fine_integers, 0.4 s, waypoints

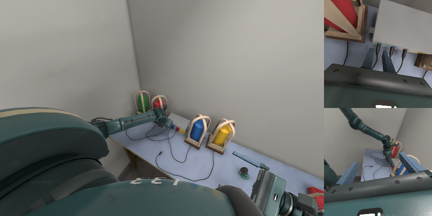R 331 -85 274, 14 99 -7, 90 -10 43, 110. L 540 275 64, 44 0 -90, 1 -100 0, 24. Base. Head 31 42. Camera 101 43 674, 64 39 -67, 52 -85 0
33077,-8530,27393,-11356,-15512,-15800,11000,54044,27540,6412,30604,104,7095,2354,0,0,0,5466,7322

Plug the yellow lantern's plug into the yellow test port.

33059,-8526,27405,-11355,-15515,-15803,11000,45956,25330,9404,30099,-508,8687,3754,-2,1,0,5458,7322
